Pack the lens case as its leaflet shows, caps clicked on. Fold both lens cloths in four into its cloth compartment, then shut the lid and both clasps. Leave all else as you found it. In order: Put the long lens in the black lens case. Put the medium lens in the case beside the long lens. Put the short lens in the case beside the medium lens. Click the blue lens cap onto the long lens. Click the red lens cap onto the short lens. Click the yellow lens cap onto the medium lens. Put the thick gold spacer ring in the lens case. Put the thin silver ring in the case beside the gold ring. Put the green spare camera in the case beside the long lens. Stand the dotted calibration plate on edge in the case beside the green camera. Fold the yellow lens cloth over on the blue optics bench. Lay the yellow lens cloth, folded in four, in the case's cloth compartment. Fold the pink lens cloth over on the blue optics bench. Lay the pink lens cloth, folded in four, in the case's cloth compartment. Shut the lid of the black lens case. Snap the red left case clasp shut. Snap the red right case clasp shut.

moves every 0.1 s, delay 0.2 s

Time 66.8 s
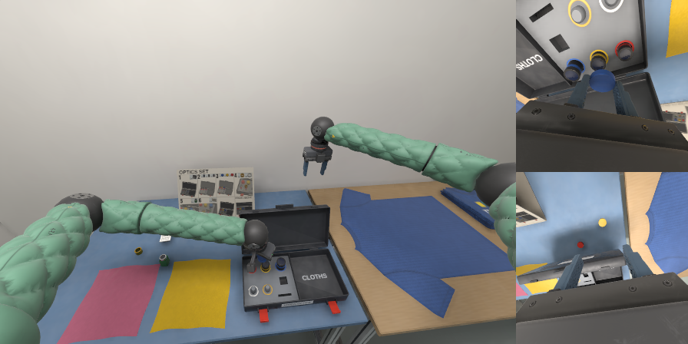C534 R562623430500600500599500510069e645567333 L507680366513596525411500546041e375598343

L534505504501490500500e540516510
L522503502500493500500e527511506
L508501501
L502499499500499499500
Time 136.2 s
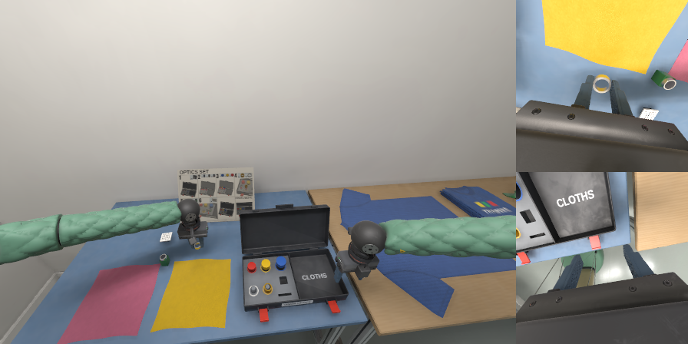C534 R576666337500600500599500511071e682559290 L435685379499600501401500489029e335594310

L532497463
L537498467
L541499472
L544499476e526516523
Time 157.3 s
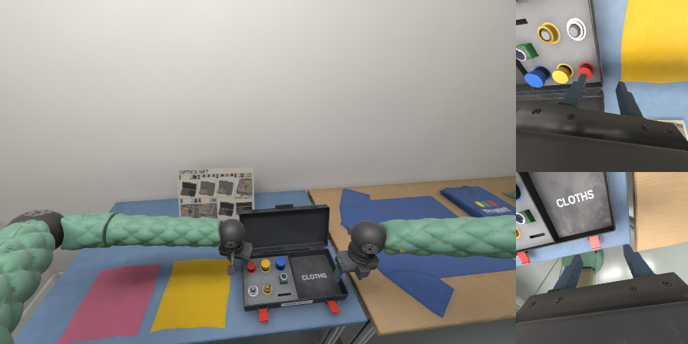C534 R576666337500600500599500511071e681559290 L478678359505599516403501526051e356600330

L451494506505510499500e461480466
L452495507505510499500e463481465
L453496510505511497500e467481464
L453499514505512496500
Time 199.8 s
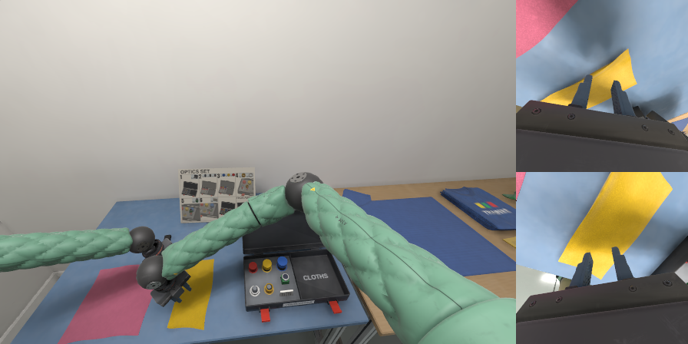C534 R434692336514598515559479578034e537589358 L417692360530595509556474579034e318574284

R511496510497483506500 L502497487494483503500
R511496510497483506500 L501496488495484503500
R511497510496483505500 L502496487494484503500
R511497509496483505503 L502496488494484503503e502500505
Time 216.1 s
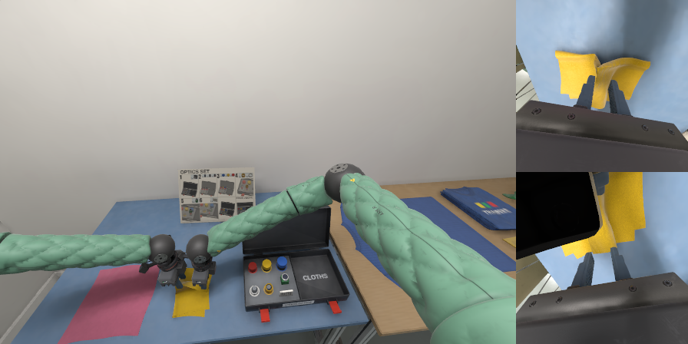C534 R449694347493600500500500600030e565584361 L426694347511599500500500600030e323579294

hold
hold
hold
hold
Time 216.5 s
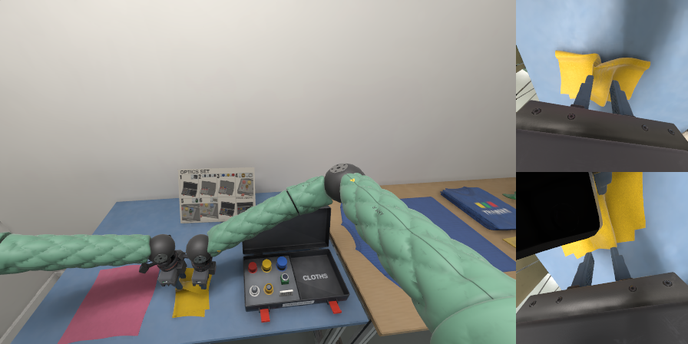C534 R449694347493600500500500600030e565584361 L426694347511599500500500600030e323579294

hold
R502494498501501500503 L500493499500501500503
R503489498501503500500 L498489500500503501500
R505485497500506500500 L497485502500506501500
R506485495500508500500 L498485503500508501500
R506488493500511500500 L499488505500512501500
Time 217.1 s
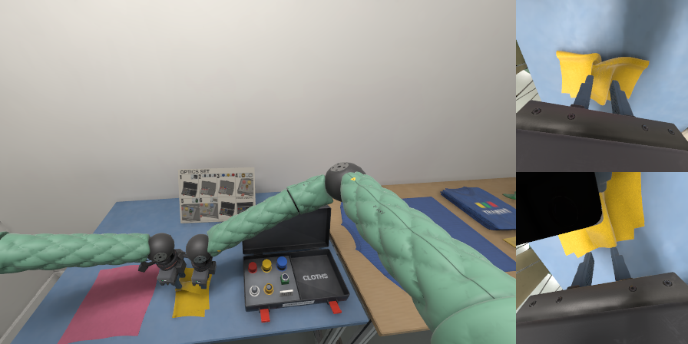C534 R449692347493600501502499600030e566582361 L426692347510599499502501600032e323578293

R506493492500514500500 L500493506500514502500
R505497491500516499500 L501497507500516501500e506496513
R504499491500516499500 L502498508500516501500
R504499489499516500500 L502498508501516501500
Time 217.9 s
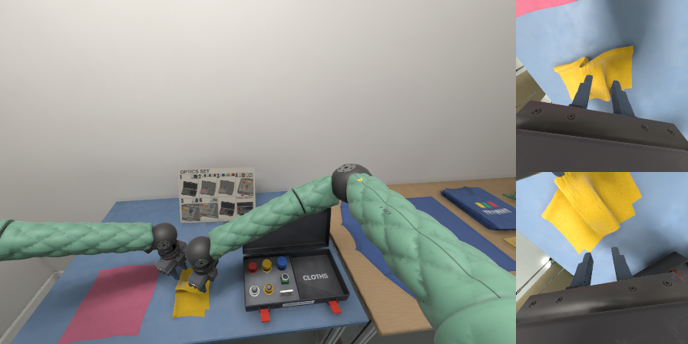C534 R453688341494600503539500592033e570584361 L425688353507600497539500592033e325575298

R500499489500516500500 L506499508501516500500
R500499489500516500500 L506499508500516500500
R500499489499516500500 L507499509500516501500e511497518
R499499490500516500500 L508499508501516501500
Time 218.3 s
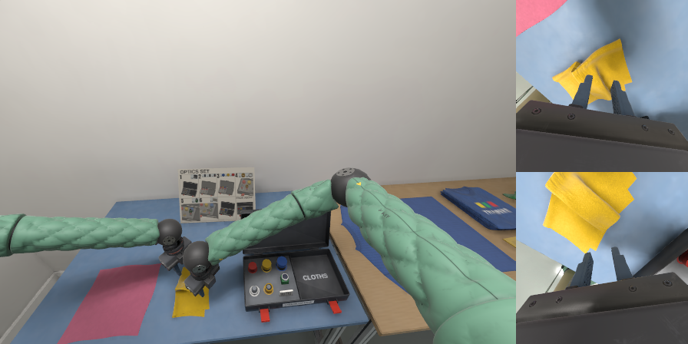C534 R453688337496600504559499580033e570587360 L427688356505600496559500581033e327575302

R499499490500517500500 L509499508501517501500
R497499490500517499500 L509499508501516501500
R497499490499516499500 L510498508501516500500
R496499490499516500500 L510498507501516500500
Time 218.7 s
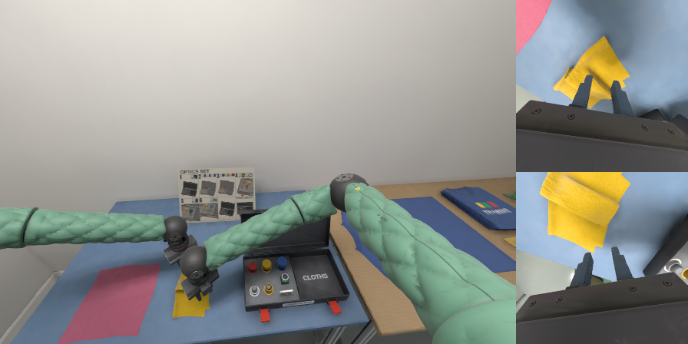C534 R452688333497600504577500564033e569592359 L429688360503600495576501565033e331574308

R496500490500516500500 L511499507501516500500
R495501491500516500500 L512500507501517501500
R494503492499516500500 L512502507501517501500
R494506493499516500500 L513506506501516501500
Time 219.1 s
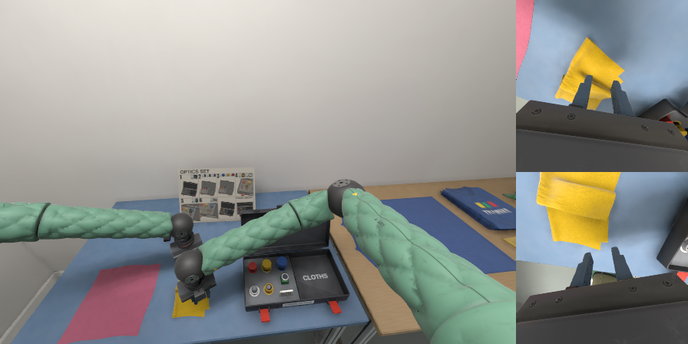C534 R450688330499600503589500545033e568596358 L433688364502600496589500546033e335574313

R494508493499516500500 L513509504502515501500e516503518
R494509493498515499500 L513510503502514500500
R495509494498512499500 L511508503502512500500
R496507496499509500500 L509506501501509500500
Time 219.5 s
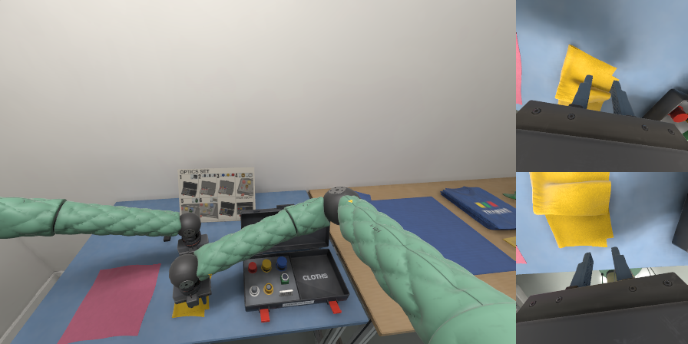C534 R448691327500600502597500523033e565602356 L438691367500600497597501524033e340575319

R497504498500506501500 L506504500501506500500
R499501499 L504501499501503500500
R500499499500501500500 L502499499
L501498499
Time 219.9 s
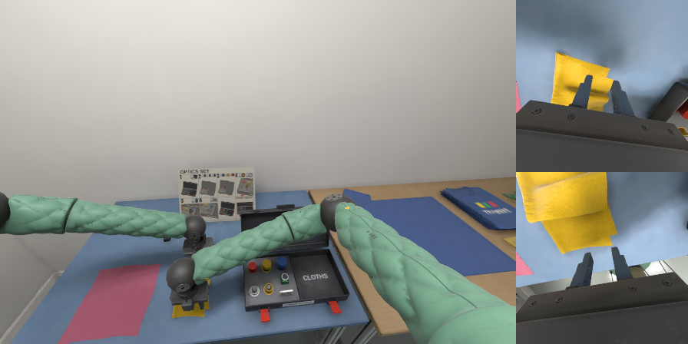C534 R446695326500600500600500509033e564607354 L442694368500600499599500510033e343576322

hold
R501499499
R501502498 L500502499
R501506498 L499505500500501500500
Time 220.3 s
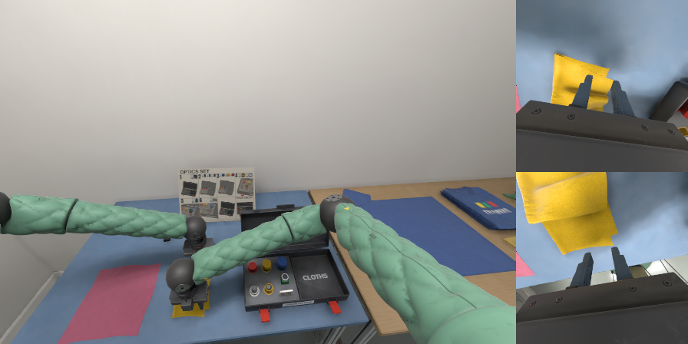C534 R445695326500600500600500508033e563607354 L442695368500600500600500509033e343576323

R501510498 L498510500
R501513498 L497513500
R502515497 L497515500500501500500
R501516497 L497515501
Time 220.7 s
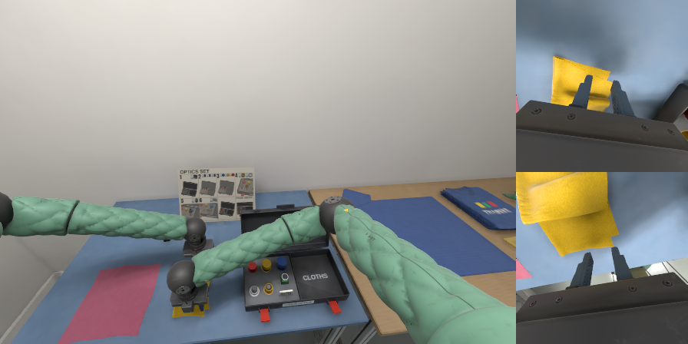C534 R445698325500600500600500508033e563609353 L441698368500600500600500508033e343577323

R501515498 L498514500
R501514498 L499514500
R501510498 L500511499
R501506499 L501506499
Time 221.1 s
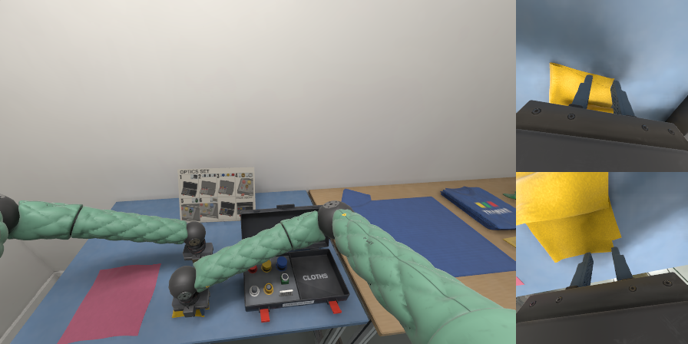C534 R445705325501600500600499508033e562612352 L439705369500600499600500508033e344580323

R501502499 L501502499
R501500499
hold
hold
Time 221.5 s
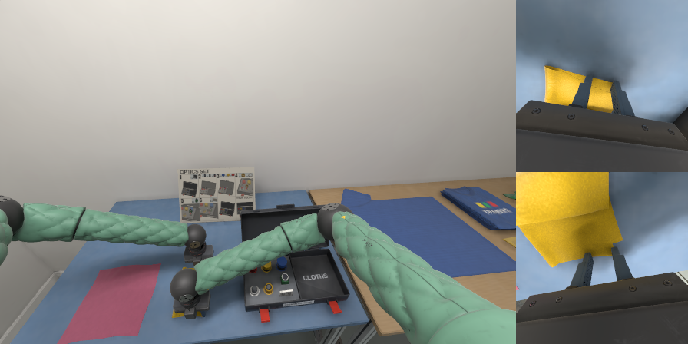C534 R445708325500600500600500508033e562614351 L439708369500600499600500508033e345582323

R501500499 L501499499
R501501499 L501501500
R501501499
R501501499 L500500499
L500501499
R501500499500500500490 L500500499500500500490
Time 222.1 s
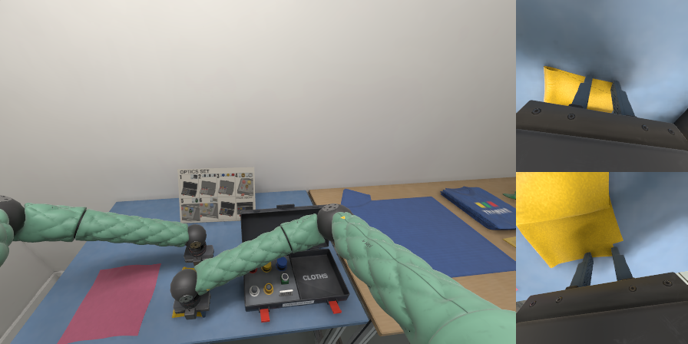C534 R445708325500600500600500508033e562614351 L440708369500600499600500508033e345583323

R501500499500500500490 L501500499500500500490
R501500499500500500490
hold
R501500499500500500493 L501500499501501500493
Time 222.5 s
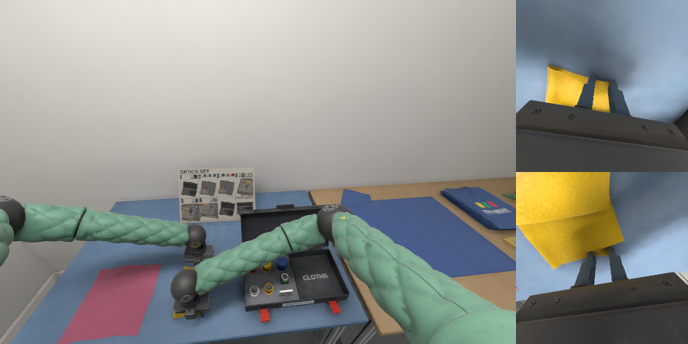C534 R445708325500600500600500508023e562614351 L439708369500600499600500508023e345583324

hold
L501500499500500500500
hold
R501500499500500500492 L501500499500500500492
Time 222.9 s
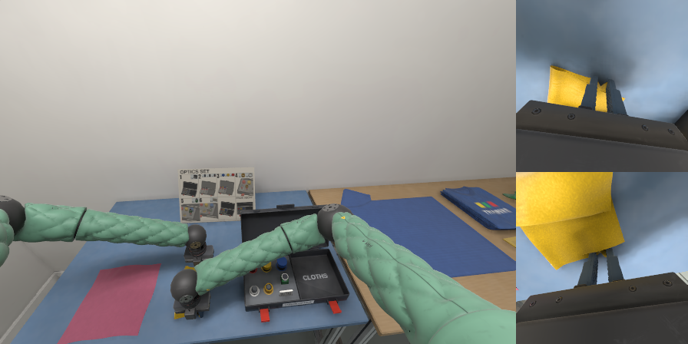C534 R445708325500600500600500508017e562614351 L439708369500600500600500507016e345583324

hold
L501500498500500500503
hold
R501500499500500500495 L501500499500500500495
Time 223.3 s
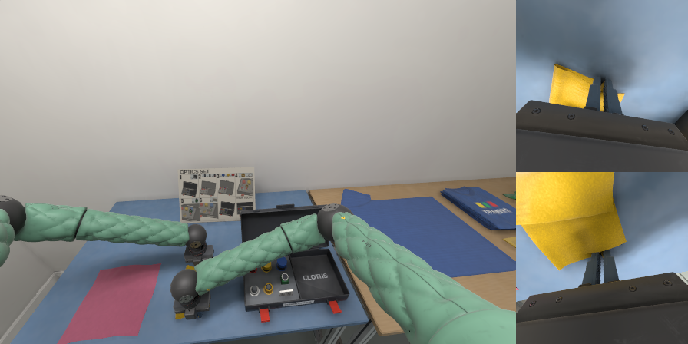C534 R445708325500600500600500508007e562614351 L439708369500600499600500507007e346583324

L501500499501500500495
L500500499501500500495
hold
hold
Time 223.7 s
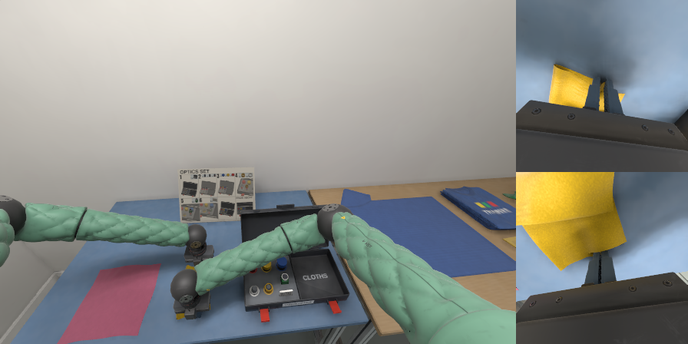C534 R445708325500600500600500508002e562614351 L439708369500600500600500507002e345583324

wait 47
R500496498500498500500 L501496500500497500500e504499504
R498492496500497500500 L500492501500495500500
R496486495 L499486504
R495482493 L497482504
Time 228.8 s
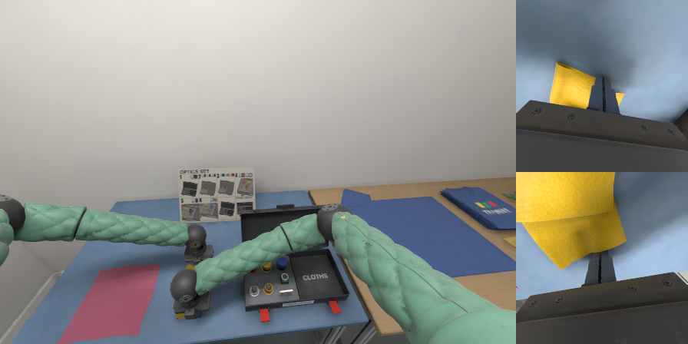C534 R445708324500600500599500510002e562614351 L439708370500600500600500510002e345582324

R494478493500501500500 L495478505500501500500
R492477493500502500500 L493477505500502500500
R489477493 L491477505500502500500
R487478494500501500500e487497501 L490478505
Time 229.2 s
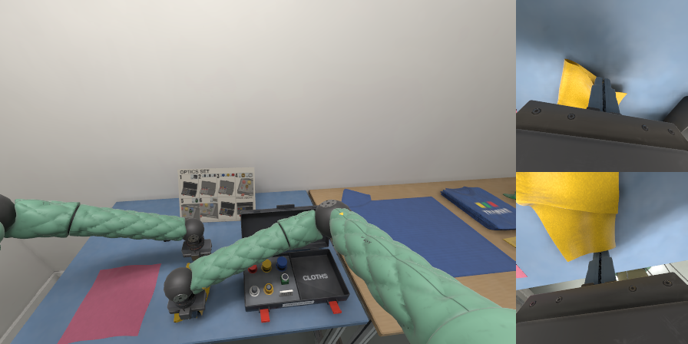C534 R443701322500600500599500510002e560611352 L437701372500600500599500511002e343579322

R486478495500502500500 L489478505500502501500
R486479494 L489478505
R486478494500502500500 L489478504500502500500e495488496
R487478494 L489477504
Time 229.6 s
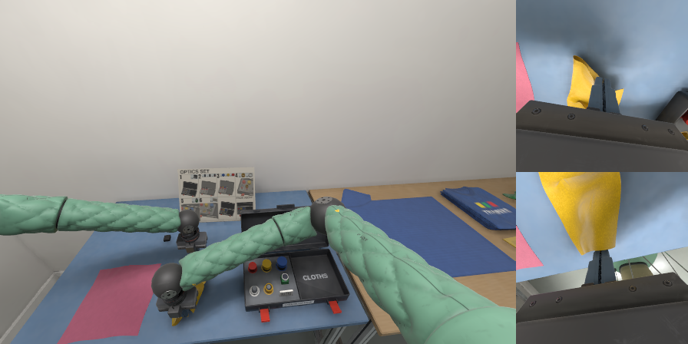C534 R437692320500600500600500508002e556609353 L433692374499600500600501508002e340574319

R490477496500501500500 L492476504500501500500
R493477496500501500500 L494477502
R496476497 L497476502500501500500
R499475497 L500475501
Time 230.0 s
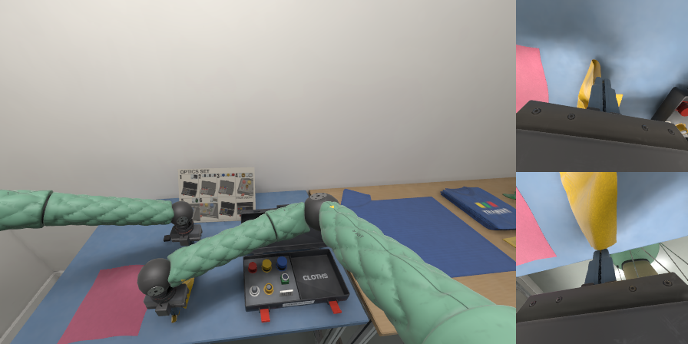C534 R432683318500600500600500506002e551606354 L429683376500600500600500506002e336568316

R502475498 L503475500
R504475498 L504474500
R506475498 L505475499e502490503
R508475498 L507475500
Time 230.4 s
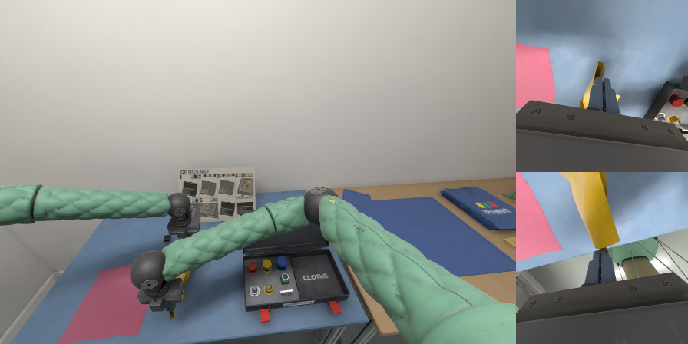C534 R432674318500600500600500505002e550601356 L429674377500600500600500506002e334565314

R510478499 L511478499
R513479498e510494503 L513479499
R515481498 L516481499
R518483499 L518482499
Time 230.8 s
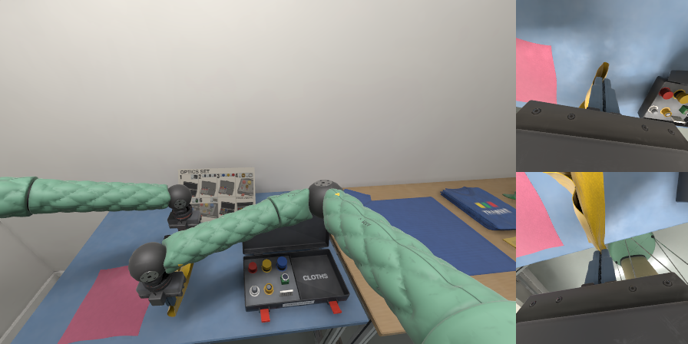C534 R435664318500600500600500506002e552596358 L432664377500600500600500506002e334560314

R520483499 L520482499
R520483498 L521483499
R520483499 L520483498
R519484499 L519483498e512494514
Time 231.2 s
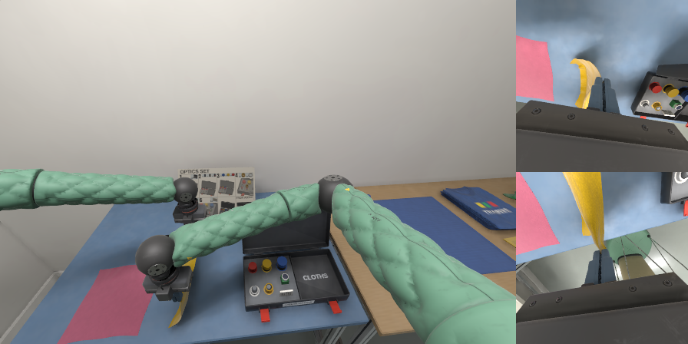C534 R442657317500600500600500505002e559592359 L439657377500600500600500506002e336558317

R517486498 L517485499
R515487499 L516487499
R511491499 L511491498
R508493499 L508493499
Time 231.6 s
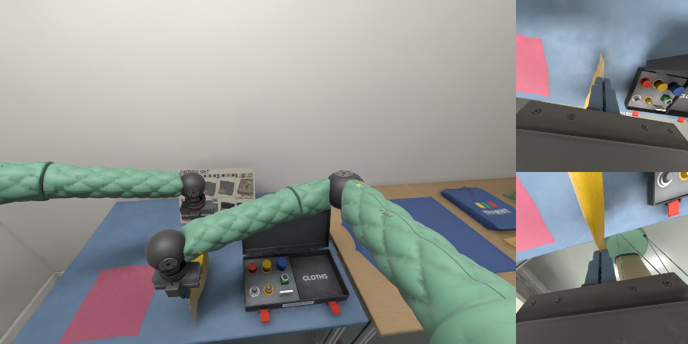C534 R449652317500600500600500506002e566589360 L446652377500600500600500506002e340556321

R504496498
L502497499
hold
hold
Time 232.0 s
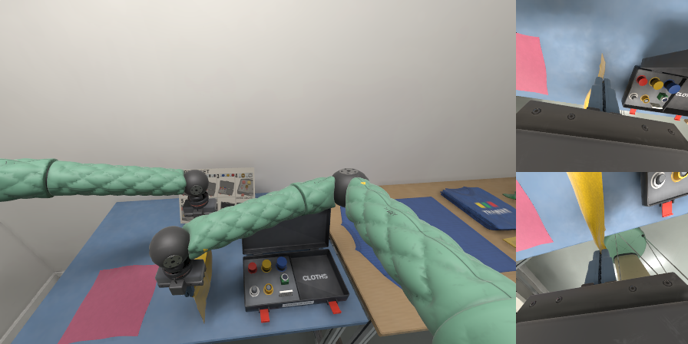C534 R451650317500600500600500505002e568587360 L448650377500600500600500506002e341555323

hold
hold
hold
hold
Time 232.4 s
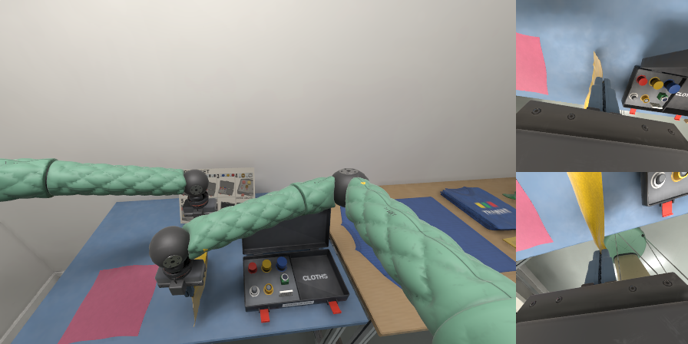C534 R451650317500600500600500505002e568587360 L448650377500600500600500506002e342555323

hold
hold
hold
hold
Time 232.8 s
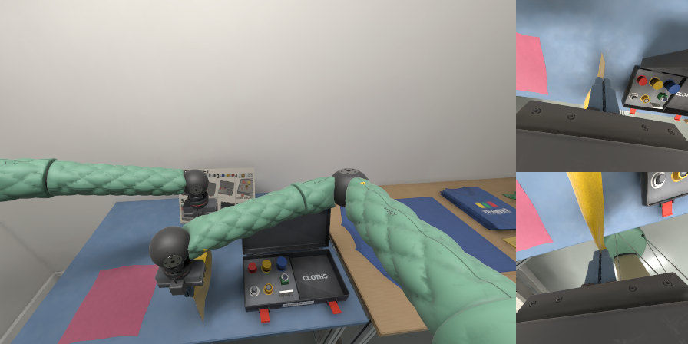C534 R451650317500600500600500505002e568587360 L448650377500600500600500506002e341555323

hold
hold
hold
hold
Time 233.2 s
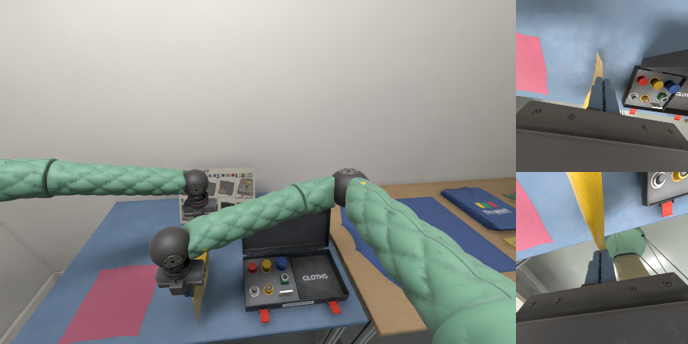C534 R451650317500600500600500505002e568587360 L448650377500600500600500506002e342555323

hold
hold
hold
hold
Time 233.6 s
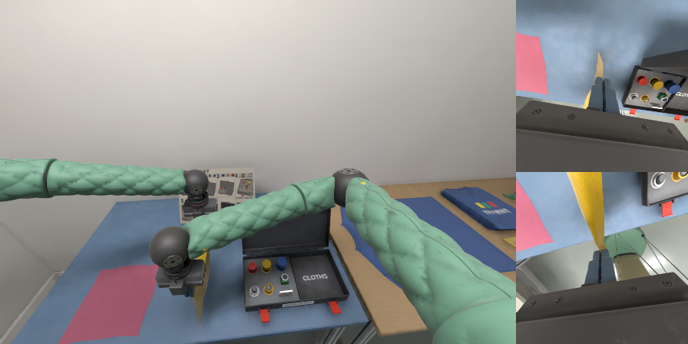C534 R451650317500600500600500505002e568587360 L448650377500600500600500506002e342555323

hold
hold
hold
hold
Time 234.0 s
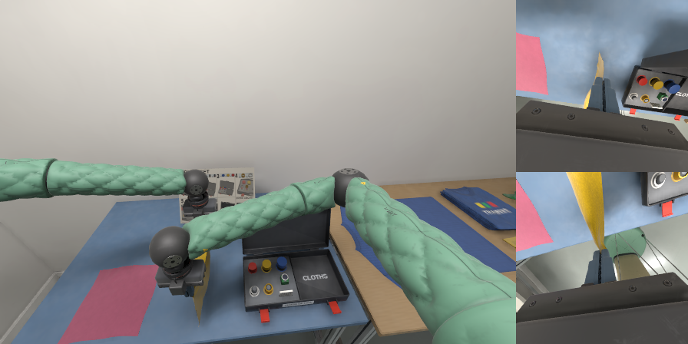C534 R451650317500600500600500505002e568587360 L448650377500600500600500506002e342555323

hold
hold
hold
R499501499 L499502499
R497505499 L497505498
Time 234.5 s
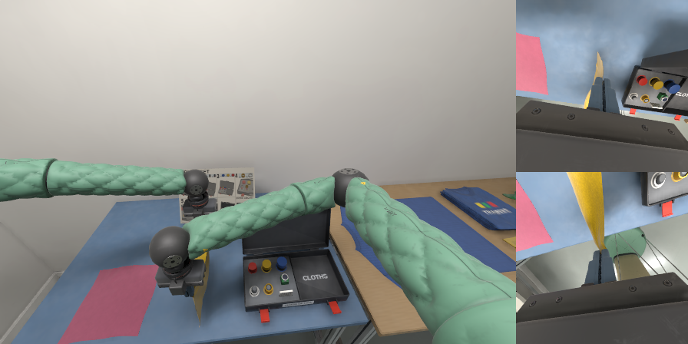C534 R451650317500600500600500505002e568587360 L448650377500600500600500506002e342555323

R493509498 L493509498
R490512498 L490511498
R488514498 L487514498
R486515498 L486515498
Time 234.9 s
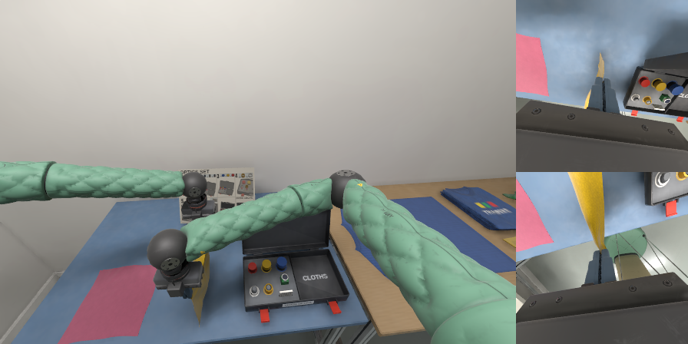C534 R449653317500600499600500506002e566589360 L446653377500600500600500506002e340556322

R484514498 L485515498
R484514498 L484514498
R484514498 L484513498e496504495
R484514498 L483514498
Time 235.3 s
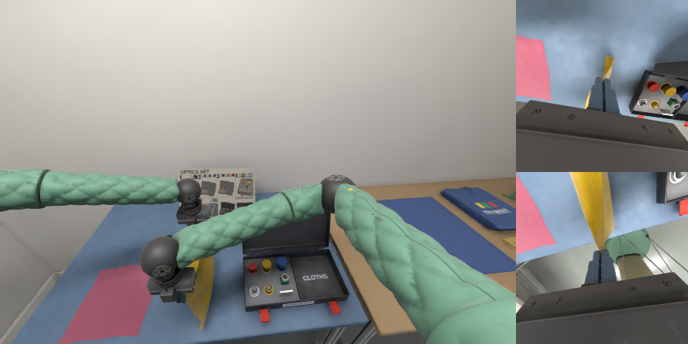C534 R443659317501600499600499505002e561592359 L440660377500600500600500506002e338559319

R484514498 L484513498
R484514498 L484513498
R484514498 L484513498
R484513498 L483514498
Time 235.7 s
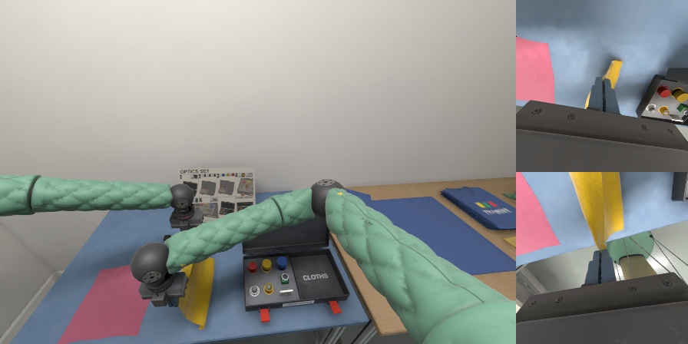C534 R436665316500600500600500506002e554596358 L433665376500600500600500506002e335560315

R483514498 L483514498
R484514498 L484514498
R484514497 L484514497
R484513498e483512493 L484514497
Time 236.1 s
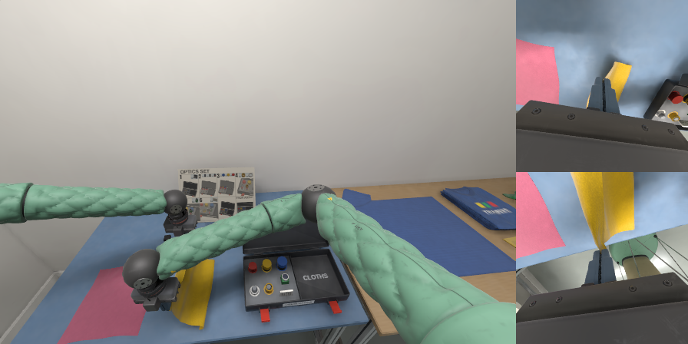C534 R429672316501600499600499505002e548599356 L426671376500600500600500506002e332562311

R483513498e483513492 L484513498
R484513498 L484513498
R486513498 L486512498
R488510498 L488510498
